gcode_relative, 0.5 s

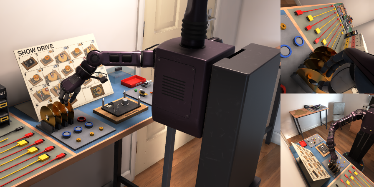R 598 -78 103, 34 -3 -94, 9 100 0, 15, tips 12 25 104, 20 53 106, 5 53 105, -8 34 56, -18 33 50. Base. Camera -380 842 754, 52 -75 -41, -81 -59 6

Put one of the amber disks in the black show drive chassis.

G91 G1 X-0.4 Y-0.6 Z0.2 A0.0 B0.0 C0.0 S0.0
M100 (thumb) 0.3 7.6 -0.1
M100 (index) -0.9 -11.1 -0.8
M100 (middle) 0.0 -10.3 -0.2
